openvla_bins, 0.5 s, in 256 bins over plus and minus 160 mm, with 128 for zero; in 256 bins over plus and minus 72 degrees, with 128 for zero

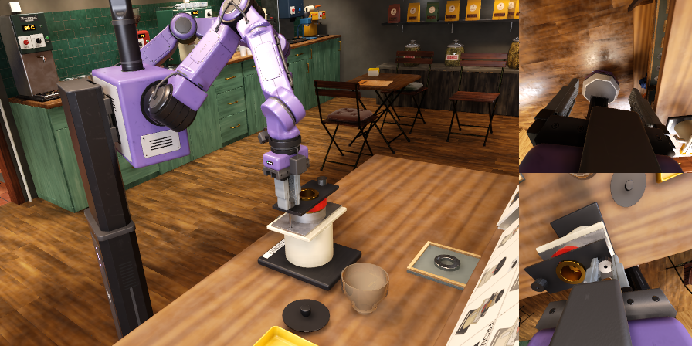R 66 63 972, 8 92 38, -75 31 -59, 23. L 84 -257 1615, 8 92 38, 52 28 -81, 94. Base. Camera 633, -8 -92 -38

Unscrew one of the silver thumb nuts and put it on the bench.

127 128 128 120 33 89 0 128 128 128 128 128 128 255 128 128 128
